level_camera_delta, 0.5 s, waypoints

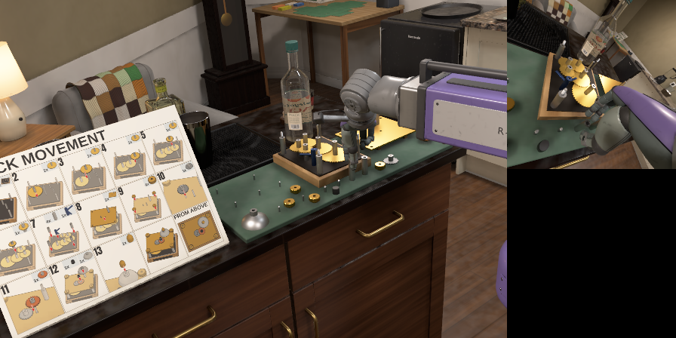R 160 534 1055, 0 100 0, 6 0 100, 25, tips 14 27 122, 23 68 123, 7 67 123, -8 32 78, -18 33 70. Base. Camera 599, -5 45 89, 99 12 0

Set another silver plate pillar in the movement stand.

R499512500500499500500t500500500i500500500m500500500r500499499l500500501
